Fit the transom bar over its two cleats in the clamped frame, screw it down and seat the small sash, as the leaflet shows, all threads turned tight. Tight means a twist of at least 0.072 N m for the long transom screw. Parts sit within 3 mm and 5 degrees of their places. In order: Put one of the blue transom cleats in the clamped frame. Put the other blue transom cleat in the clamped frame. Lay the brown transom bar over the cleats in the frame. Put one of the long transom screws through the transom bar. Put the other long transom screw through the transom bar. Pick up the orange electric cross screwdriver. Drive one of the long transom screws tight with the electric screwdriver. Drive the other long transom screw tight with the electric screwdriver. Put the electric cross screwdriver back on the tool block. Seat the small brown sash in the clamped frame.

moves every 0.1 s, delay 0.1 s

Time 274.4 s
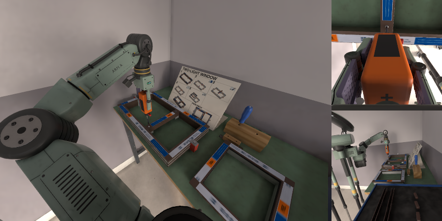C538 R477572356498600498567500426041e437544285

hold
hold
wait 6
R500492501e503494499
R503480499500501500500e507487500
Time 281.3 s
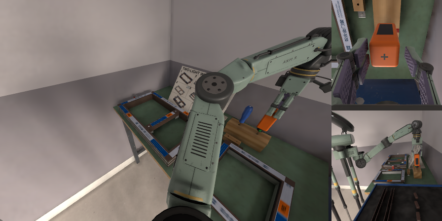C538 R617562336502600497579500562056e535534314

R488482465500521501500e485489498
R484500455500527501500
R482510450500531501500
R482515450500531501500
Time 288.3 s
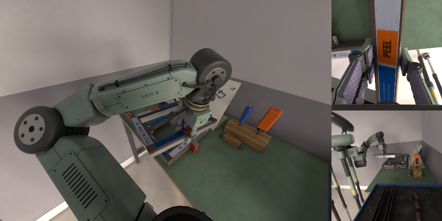C538 R515576317492599514546516412034e437544285

R458498538503508502500e482501470
R460498538503511501500e486502475
R462499540502514501500e490504484
R462500541501517501500e493508493
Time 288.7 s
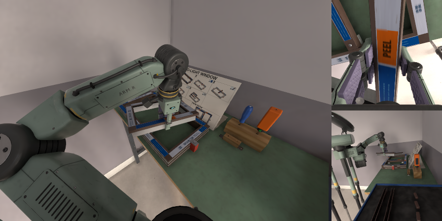C538 R498577333495599514530514406034e431547276

R462501542501522501500e496504495
R464501542501524501500e499505501
R465500543501525501500e502501505
R466501544500525501500e506497510
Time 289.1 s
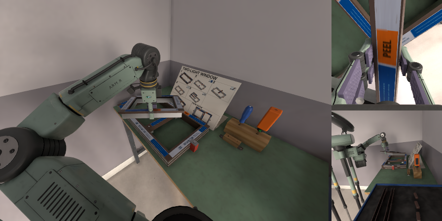C538 R482578351500600509493509401034e431549278

R465501544500526501500e508501516
R465501544501526501500e509508521
R465501543501526502500e512507524
R465502544501526502500e516504526
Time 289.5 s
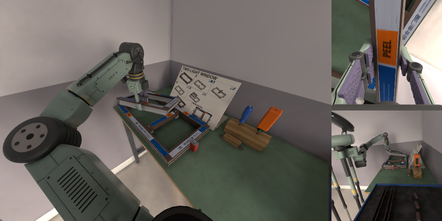C538 R469579367502600504458504409034e434550285

R467502541501524502500e519502527
R470501537501522502500e521500526
R478500528502517502500e517499519
R486500519503511501500e511499513
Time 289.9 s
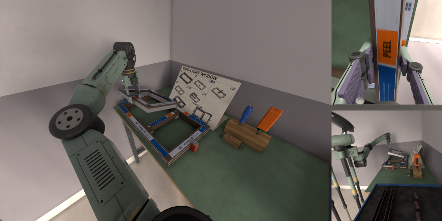C538 R455581383500600499429499430034e444551299

R493499510503505500500e504500505
R497498504
hold
hold
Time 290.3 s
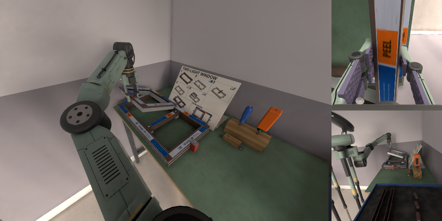C538 R452581387498600500424498435034e448551302

R500502500502500496500
R500506501
R500509501502501497500
R501510500
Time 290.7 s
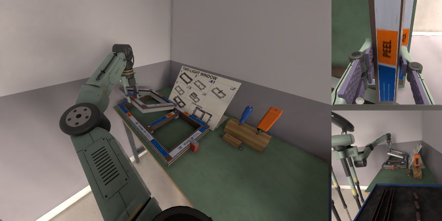C538 R453585387500600500424500435034e446553302

R500512499502500497500e493506498
R499513499e494506498
R498516498e491509497
R497517497e489510495
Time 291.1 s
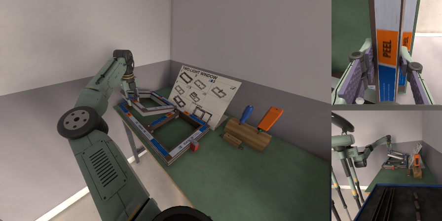C538 R452591387501600500424501435034e444556300

R495518496e489510495
R495522495e492511497
R496521495e495509500
R497519496e497508501
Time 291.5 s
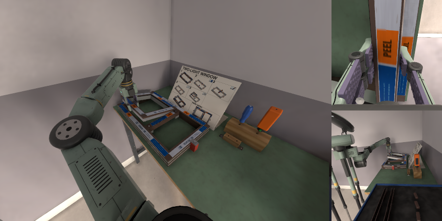C538 R451599386504600503424505435034e439561297

R497515497e498505503
R498512498
R499507499499500501500
hold
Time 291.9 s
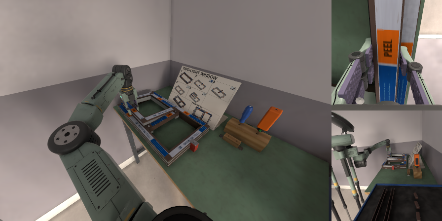C538 R450604385503600503424504435034e438564296

hold
R500505499497500502513
hold
hold
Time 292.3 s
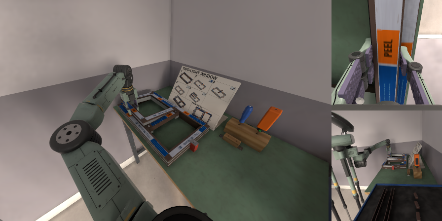C538 R450605385502600501424502435038e438564297

R500500500500500501500
hold
hold
hold
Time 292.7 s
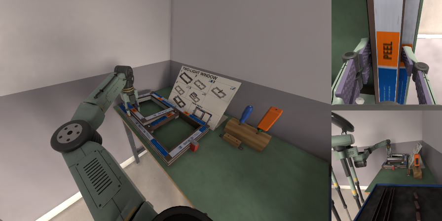C538 R450605385501600501424501435047e438564297

hold
R500492500
R500485500
R500482500
R500485500499500501500
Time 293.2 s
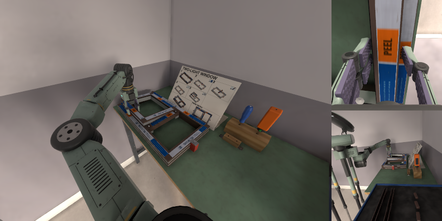C538 R450601385501600501424501435047e439562298

R500491500
hold
hold
R501500500500500500460
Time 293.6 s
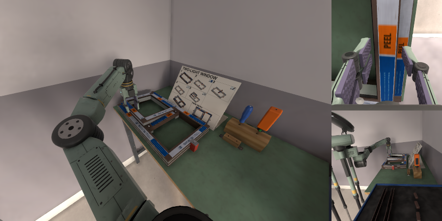C538 R450598385500600500424500435047e440560298

R501500500500500500460
R500500500500500500460
R500500500500500500461
hold
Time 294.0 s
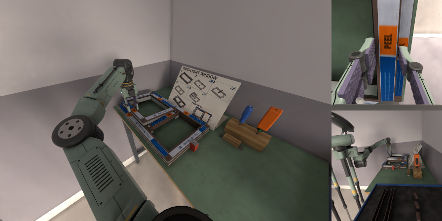C538 R450598385500600500424500435034e440560298

hold
hold
hold
R501498501
R502497502
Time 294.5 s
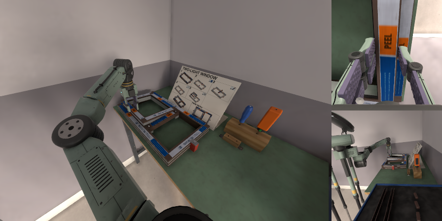C538 R450598385500600500424500435034e441560298

R504497503
R504499503
R502502501
R500505500
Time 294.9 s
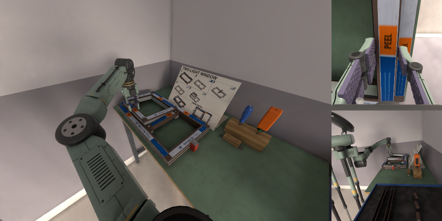C538 R451598386500600499424499435034e442560300

R498508499e497501497
R498509498
R498510498
R498511498
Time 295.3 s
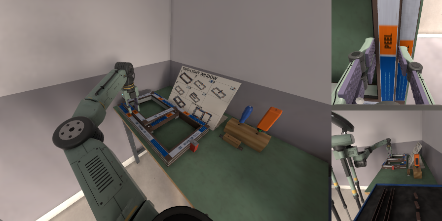C538 R451603385501600501424501435034e440563298

R499510499
R499508499
R499504499
hold
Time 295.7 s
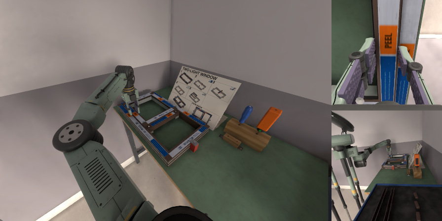C538 R451605385501600501424501435034e439564298

hold
R499504499499500501513
hold
hold
R500500500
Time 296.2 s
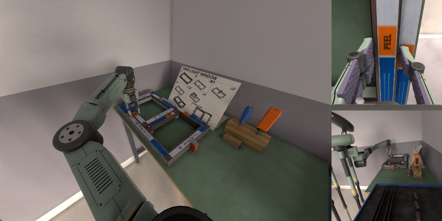C538 R450607385500600500424500435046e439565298

hold
hold
hold
hold
R500491500
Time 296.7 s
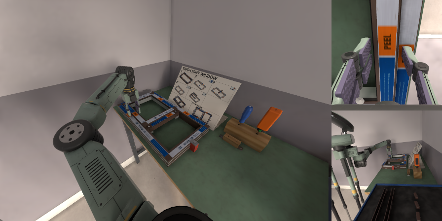C538 R450606385500600500424500435047e439565298

R500480500
R500470500
R501464500e509478504
R501462501
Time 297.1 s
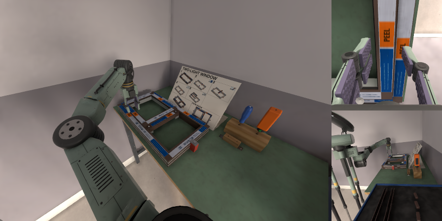C538 R450595385500600500424500435047e441558299

R500464500
R500472500
R500481500
R500490500
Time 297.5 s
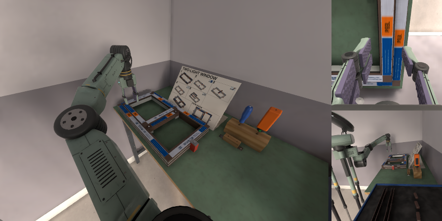C538 R450582385500600500424500435047e445552301

hold
hold
hold
R500500500
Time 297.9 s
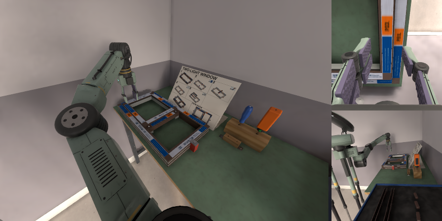C538 R450581385500600500424500435047e446552301

hold
hold
hold
hold
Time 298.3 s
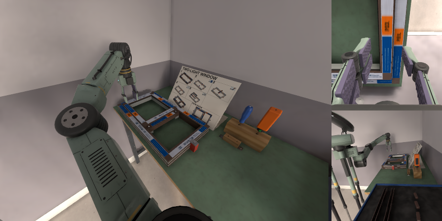C538 R450581385500600500424500435047e446552301

hold
hold
hold
hold
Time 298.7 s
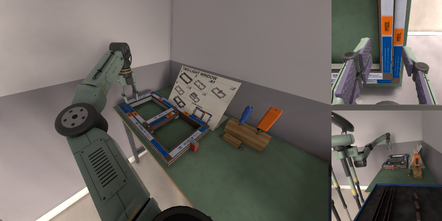C538 R450581385500600500424500435047e446552301

done
